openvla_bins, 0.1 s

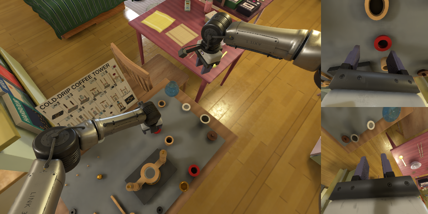R 174 -165 647, 0 45 89, -38 -83 41, 33. L -44 104 796, 0 45 89, 94 -31 15, 69. Base. Head -15 63. Camera 838, 0 -45 -89

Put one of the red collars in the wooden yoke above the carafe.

128 128 128 128 128 128 90 132 128 133 129 127 127 187 128 128 128 128 128
